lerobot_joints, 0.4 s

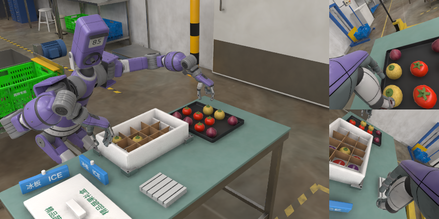R joints 141 79 -79 88 116 -88 -37, 479 -391 233, 0 0 -100, 62 78 0, 14, tips 15 32 124, 21 62 125, 4 62 125, -13 62 122. L joints 111 67 -67 90 71 -65 31, 618 371 107, 4 -9 -99, -99 -10 -3, 31, tips 15 -15 125, 15 -78 125, 6 -44 74, -10 -40 66. Torso joints 301. Base. Camera 1194 -1212 905, -42 79 -46, 89 45 -4
{"right_j1.pos": 140.9, "right_j2.pos": 79.3, "right_j3.pos": -79.3, "right_j4.pos": 87.6, "right_j5.pos": 116.2, "right_j6.pos": -88.1, "right_j7.pos": -37.0, "right_grip.pos": 15, "right_thumb_x.pos": 15.4, "right_thumb_y.pos": 32.3, "right_thumb_z.pos": 124.2, "right_index_x.pos": 20.9, "right_index_y.pos": 61.6, "right_index_z.pos": 125.2, "right_middle_x.pos": 3.6, "right_middle_y.pos": 61.6, "right_middle_z.pos": 125.1, "right_ring_x.pos": -12.7, "right_ring_y.pos": 61.7, "right_ring_z.pos": 121.6, "left_j1.pos": 111.3, "left_j2.pos": 67.2, "left_j3.pos": -66.8, "left_j4.pos": 90.2, "left_j5.pos": 70.9, "left_j6.pos": -64.6, "left_j7.pos": 31.0, "left_grip.pos": 33, "left_thumb_x.pos": 14.8, "left_thumb_y.pos": -14.9, "left_thumb_z.pos": 124.6, "left_index_x.pos": 14.7, "left_index_y.pos": -78.5, "left_index_z.pos": 125.4, "left_middle_x.pos": 6.2, "left_middle_y.pos": -43.8, "left_middle_z.pos": 73.8, "left_ring_x.pos": -9.9, "left_ring_y.pos": -40.1, "left_ring_z.pos": 65.9, "t1.pos": 300.7, "forward.pos": 0.0, "left.pos": 0.0, "turn_left.pos": 0.0}

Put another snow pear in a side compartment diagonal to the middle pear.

{"right_j1.pos": 140.8, "right_j2.pos": 79.4, "right_j3.pos": -79.3, "right_j4.pos": 87.6, "right_j5.pos": 116.2, "right_j6.pos": -88.1, "right_j7.pos": -37.0, "right_grip.pos": 15, "right_thumb_x.pos": 15.5, "right_thumb_y.pos": 32.4, "right_thumb_z.pos": 124.2, "right_index_x.pos": 20.9, "right_index_y.pos": 62.4, "right_index_z.pos": 125.2, "right_middle_x.pos": 3.6, "right_middle_y.pos": 61.6, "right_middle_z.pos": 125.1, "right_ring_x.pos": -12.7, "right_ring_y.pos": 61.9, "right_ring_z.pos": 121.7, "left_j1.pos": 109.7, "left_j2.pos": 67.0, "left_j3.pos": -67.0, "left_j4.pos": 87.3, "left_j5.pos": 69.9, "left_j6.pos": -62.5, "left_j7.pos": 31.1, "left_grip.pos": 33, "left_thumb_x.pos": 14.8, "left_thumb_y.pos": -15.1, "left_thumb_z.pos": 124.6, "left_index_x.pos": 14.7, "left_index_y.pos": -77.8, "left_index_z.pos": 125.5, "left_middle_x.pos": 6.2, "left_middle_y.pos": -43.8, "left_middle_z.pos": 73.5, "left_ring_x.pos": -9.9, "left_ring_y.pos": -40.1, "left_ring_z.pos": 66.0, "t1.pos": 300.7, "forward.pos": -0.1, "left.pos": -0.2, "turn_left.pos": 0.0}
